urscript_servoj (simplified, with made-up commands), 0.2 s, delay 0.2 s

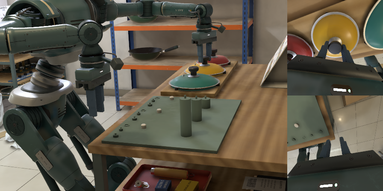R joints 76 87 -75 119 -91 91 -146, 351 -395 112, 0 -1 -100, -3 -100 1, 30. L joints 80 72 -82 91 -93 88 170, 456 437 84, 0 -1 -100, -48 -88 0, 40. Torso joints 323. Base. Camera 880 -1374 461, -36 89 -28, 93 35 -6
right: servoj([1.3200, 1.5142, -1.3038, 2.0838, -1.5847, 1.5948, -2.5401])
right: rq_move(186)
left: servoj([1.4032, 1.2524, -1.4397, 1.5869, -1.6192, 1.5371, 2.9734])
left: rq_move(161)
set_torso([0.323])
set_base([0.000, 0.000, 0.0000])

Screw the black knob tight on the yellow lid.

right: servoj([1.3207, 1.5089, -1.3034, 2.0815, -1.5856, 1.5981, -2.5373])
left: servoj([1.3835, 1.2479, -1.4441, 1.5772, -1.6243, 1.5143, 2.8478])
left: rq_move(185)
